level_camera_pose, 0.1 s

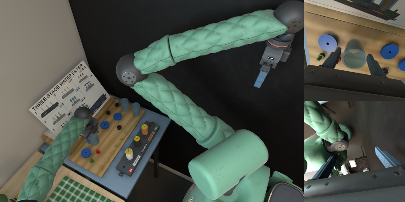R 377 536 567, 0 100 0, 51 0 86, 110. L -363 1102 657, 0 100 0, 46 0 89, 70. Base. Camera 2059, -1 77 64, 100 2 0
R594634392500600500551500586110 L409776414500600500546500589070 B500500500

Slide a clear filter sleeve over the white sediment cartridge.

L409776414500600500546500589052
